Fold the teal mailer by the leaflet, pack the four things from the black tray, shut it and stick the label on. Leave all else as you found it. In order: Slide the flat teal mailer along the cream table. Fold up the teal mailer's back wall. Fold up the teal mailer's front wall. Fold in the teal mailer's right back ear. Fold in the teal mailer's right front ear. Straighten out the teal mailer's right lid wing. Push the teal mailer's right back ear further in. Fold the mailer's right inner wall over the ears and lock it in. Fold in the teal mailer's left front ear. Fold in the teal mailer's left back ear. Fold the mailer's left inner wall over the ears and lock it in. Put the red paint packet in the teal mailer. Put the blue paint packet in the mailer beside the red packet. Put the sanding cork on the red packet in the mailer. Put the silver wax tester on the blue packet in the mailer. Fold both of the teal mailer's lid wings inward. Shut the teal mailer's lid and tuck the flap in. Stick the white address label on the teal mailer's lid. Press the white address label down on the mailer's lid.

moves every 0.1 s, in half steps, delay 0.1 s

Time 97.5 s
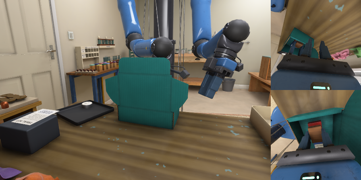C515 R525562403500600500462500407038e502496477 L560544386459591488519496402028e590507470

R502522497499500502510
R502512497499500502506
hold
hold
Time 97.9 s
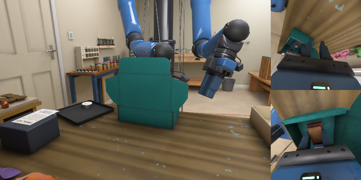C515 R524566403500600500462500407038e502496477 L560544386459591488519496402028e590507470

hold
hold
hold
hold
R502480497
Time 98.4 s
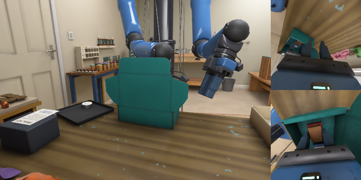C515 R524566403500600500462499407044e502496477 L560544386459591488519496402028e590507470

R503438499
R489426507500492500518
R461450519500478500500
R439480529501470503500
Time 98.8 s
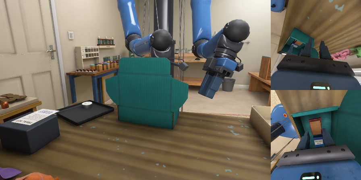C515 R522553404500600499467499406044e502497479 L560544386459591488519496402028e590507470

R428496532501466503500
R426502531501464503500
R428502532500464504500
R430502533498464503500
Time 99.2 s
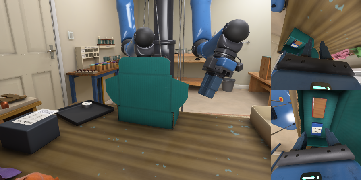C515 R507551412499600498493498400062e495502488 L560544386459591488519496402028e590507470

R430504533499462502500
R428504532501462503500
R428502532500464504500
R428502532498464503500
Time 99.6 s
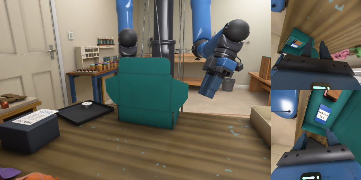C515 R490551420498600496521497402062e490506497 L560544386459591488519496402028e590507470

R431502531498464503500
R431502531500464504500
R428502532500464504500
R428502532501464503500
